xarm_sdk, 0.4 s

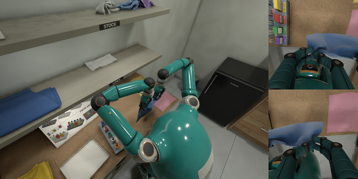R 293 -148 245, 0 0 -100, 3 -100 0, 0, tips 0 -6 143, 12 7 145, -12 6 145. L 291 -10 246, 0 -1 -100, 3 -100 1, 0, tips 0 6 143, 12 -7 145, -12 -7 145. Base. Camera -28 435 949, 50 -51 -70, -68 -73 5
right.set_servo_cartesian([293.4, -147.8, 245.1, -179.8, -0.1, 1.5])
right.set_gripper_position(0)
right.move_thumb(0.0, -5.6, 142.7)
right.move_index(11.5, 7.1, 145.3)
right.move_middle(-11.5, 6.3, 145.0)
left.set_servo_cartesian([290.7, -10.5, 246.1, 179.6, 0.0, 1.6])
left.set_gripper_position(0)
left.move_thumb(0.0, 6.3, 142.9)
left.move_index(11.5, -7.2, 145.2)
left.move_middle(-11.5, -6.9, 145.0)
base.move(0.0, 0.0, 0.0)

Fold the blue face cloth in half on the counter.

right.set_servo_cartesian([284.7, -147.4, 257.1, -179.9, 0.2, 1.4])
right.move_thumb(0.0, 8.8, 135.0)
right.move_index(11.5, -5.7, 139.5)
right.move_middle(-11.5, -6.5, 138.9)
left.set_servo_cartesian([280.7, -10.0, 257.3, 179.6, 0.3, 1.6])
left.move_thumb(0.0, -8.8, 134.7)
left.move_index(11.5, 5.3, 139.9)
left.move_middle(-11.5, 4.3, 139.4)
